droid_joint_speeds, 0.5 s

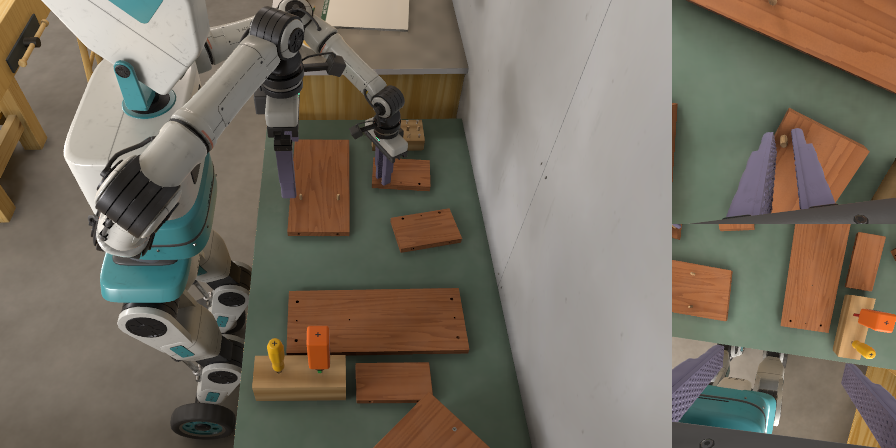R joints 155 31 -114 94 -36 102 -123, 342 -148 457, 0 0 -100, 0 -100 0, 128. L joints 96 29 -119 74 -77 66 -109, 553 206 38, 1 0 -100, -50 87 -1, 18. Torso joints 367. Base. Camera 420 -864 1180, 0 62 -78, 100 -1 -1

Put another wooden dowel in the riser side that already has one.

[0.00, 0.00, 0.00, 0.00, 0.00, 0.00, 0.00, 0.00, 0.08, 0.05, 0.04, 0.01, 0.06, 0.10, 0.03, 0.86, 0.000, 0.000, 0.000, 0.000]
